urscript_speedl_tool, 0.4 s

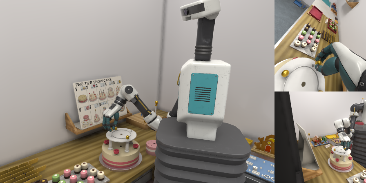R -127 482 1050, -2 100 -3, -78 -3 -63, 9, tips 15 33 124, 24 56 125, 6 58 125, -10 42 56, -22 42 51. Base. Camera 691, 1 25 97, 100 -4 0

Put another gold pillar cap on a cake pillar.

speedl(in_tool([0.002, -0.001, 0.023, 0.00, 0.00, 0.00]), a=5)
rq_move(255)
set_thumb([0.000, 0.000, 0.000])
set_index([0.000, 0.000, 0.000])
set_middle([0.000, 0.000, 0.000])
set_ring([0.000, 0.000, 0.000])
set_little([0.000, 0.000, 0.000])
set_base([0.000, 0.000, 0.000])
